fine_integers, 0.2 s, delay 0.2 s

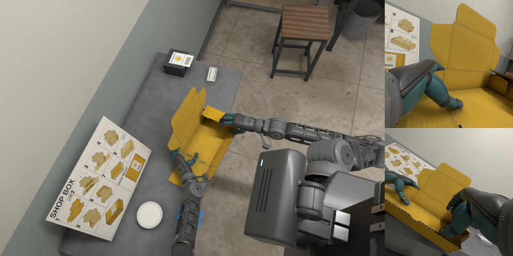R 391 -399 879, 66 5 -75, 75 -2 66, 51, tips 16 11 125, 21 76 125, 4 79 126, -12 76 121. L 533 -260 826, 6 -83 -56, -91 19 -38, 71, tips 25 -5 125, 20 -92 126, 4 -91 125, -13 -87 122. Base. Camera 273 132 1973, 22 -40 -89, -94 -34 -8
39124,-39883,87861,18177,18189,7427,5149,1605,1097,12467,2140,7563,12516,401,7929,12557,-1230,7634,12147,53319,-25981,82561,13426,-20235,11244,7130,2453,-547,12500,1975,-9214,12554,394,-9139,12507,-1264,-8697,12172,0,0,0

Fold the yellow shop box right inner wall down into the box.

39149,-39943,87478,18727,18532,6839,3633,1501,2367,12356,2040,7263,12516,401,7672,12456,-1230,7235,12147,52974,-25960,81983,13382,-20459,11219,5814,1609,-1957,12450,2065,-8145,12557,394,-8589,12507,-1268,-8678,12171,0,0,0
